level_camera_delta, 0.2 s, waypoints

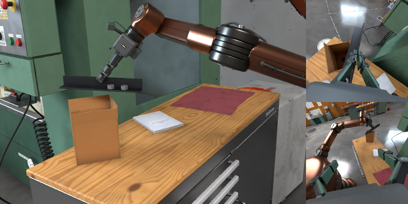R 465 45 1442, -63 47 -62, -72 -3 70, 138. L -190 271 1167, -65 75 15, 23 1 97, 4. Camera 539, -1 30 95, 100 4 0

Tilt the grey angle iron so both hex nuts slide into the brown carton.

R501500500500500500500 L444504492504509502496
